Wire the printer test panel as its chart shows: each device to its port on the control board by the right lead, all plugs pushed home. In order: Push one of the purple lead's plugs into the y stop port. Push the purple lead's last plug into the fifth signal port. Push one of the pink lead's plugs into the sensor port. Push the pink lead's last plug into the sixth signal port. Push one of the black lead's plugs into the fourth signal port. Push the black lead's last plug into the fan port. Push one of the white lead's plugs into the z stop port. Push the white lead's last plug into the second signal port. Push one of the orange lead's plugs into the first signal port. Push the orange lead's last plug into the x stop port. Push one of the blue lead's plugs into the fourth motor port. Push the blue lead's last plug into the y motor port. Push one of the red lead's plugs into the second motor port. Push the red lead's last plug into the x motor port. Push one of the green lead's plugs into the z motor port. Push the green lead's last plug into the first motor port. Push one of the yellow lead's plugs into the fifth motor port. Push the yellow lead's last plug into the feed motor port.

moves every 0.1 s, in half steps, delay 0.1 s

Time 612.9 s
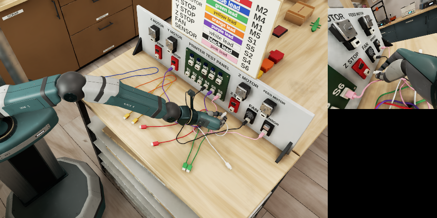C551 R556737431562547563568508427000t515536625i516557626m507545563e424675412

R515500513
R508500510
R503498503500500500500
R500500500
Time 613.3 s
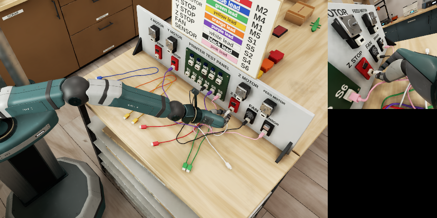C551 R560738433561547564569508428000t515536625i516557626m507545563e425680413

hold
hold
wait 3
R500500502
hold
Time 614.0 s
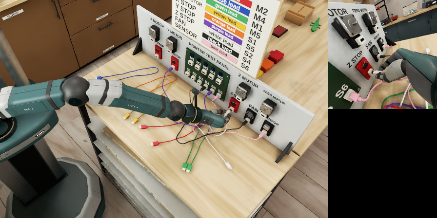C551 R560738434561547564569508428000t515536625i516557626m507545563e425680413

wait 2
R502498500
R504498499
R504500501
hold
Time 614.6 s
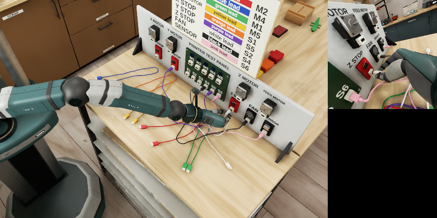C551 R560738434561547564569508428000t515536625i516557626m507545563e425681413

R502500502
R502500502500500500500
R502500502
R500500502
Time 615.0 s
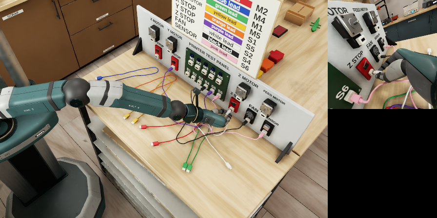C551 R561738434561547564569508428000t515536625i516557626m507545563e426682414

R500500502
hold
hold
hold
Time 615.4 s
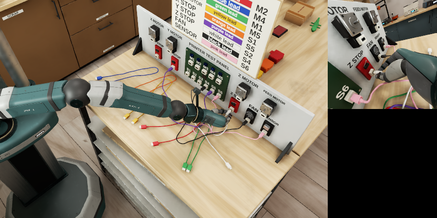C551 R561738434561547564569508428000t514536625i516557626m507545563e426683414

R500498502t502517495i503484494
R503498503t502518494i503483493
R503500505
R503500505502500502500
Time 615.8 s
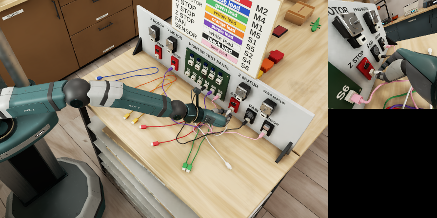C551 R561738434561547564569508428000t514536625i516557626m507545563e426683414

R503500505
R504498507502500502500
R504498507502500502500
R504498509502500502500
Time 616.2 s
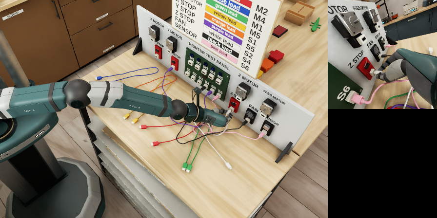C551 R562738435561547564569510428000t513536625i516557626m507545563e426684414

R505500511502500502500t506517494i503483494
R505500513502500502500
hold
hold
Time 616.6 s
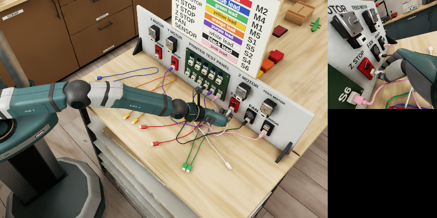C551 R562738435560547565568512428000t512538624i516558626m507545563e426685414

hold
R504500509505502505500t508518494i504477491
R506500507510504508500t508519493
R504502509508504507500
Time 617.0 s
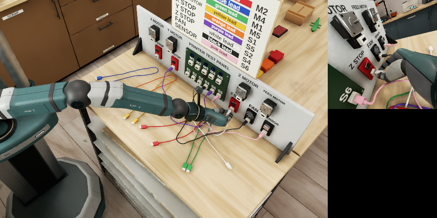C551 R562738435560547565567514428000t512539624i516559627m507545563e426685414

R502504510502500502500
R501502512495496495500
R500498510492494492500
R502496510492494492500
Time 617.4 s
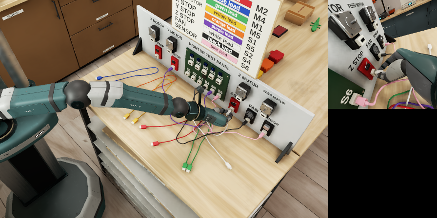C551 R562738435560546565566517427000t512539624i516559627m507545563e426685414

R506496507492496493500
R506500507498498498500
R506502507505502503500
R504502507507502505500
